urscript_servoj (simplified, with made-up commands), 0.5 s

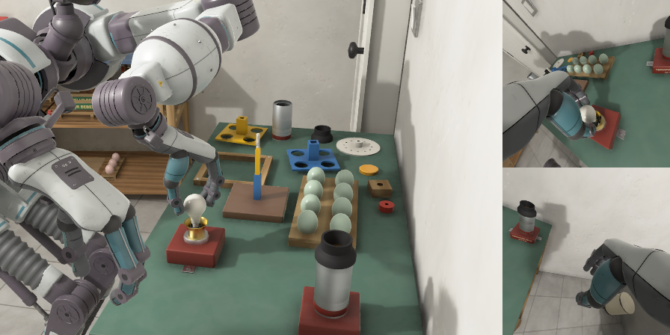R joints 117 106 -63 115 -98 74 -150, 534 -661 234, 0 0 -100, 94 -35 0, 56, tips 21 20 153, 30 96 155, 6 96 155. L joints 141 -11 -96 98 87 -112 152, 543 -279 124, 1 -1 -100, -68 -73 0, 44, tips 21 -23 153, 30 -88 155, 6 -87 155. Torso joints 291. Camera 812 -1172 660, -15 88 -45, 98 18 1
right: servoj([2.0368, 1.8563, -1.0964, 2.0001, -1.7172, 1.2882, -2.6103])
right: rq_move(136)
right: set_thumb([0.021, 0.020, 0.153])
right: set_index([0.030, 0.096, 0.155])
right: set_middle([0.006, 0.096, 0.155])
left: servoj([2.4662, -0.1999, -1.6719, 1.7054, 1.5220, -1.9538, 2.6614])
left: rq_move(161)
left: set_thumb([0.021, -0.023, 0.153])
left: set_index([0.030, -0.088, 0.155])
left: set_middle([0.006, -0.087, 0.155])
set_torso([0.291])

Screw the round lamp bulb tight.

right: servoj([2.0370, 1.8563, -1.0967, 2.0003, -1.7163, 1.2876, -2.6102])
right: set_middle([0.006, 0.097, 0.155])
left: servoj([2.4596, -0.2112, -1.6709, 1.6802, 1.5504, -1.9765, 2.6964])
left: rq_move(207)
left: set_thumb([0.023, -0.043, 0.150])
left: set_index([0.030, -0.075, 0.152])
left: set_middle([0.006, -0.081, 0.153])
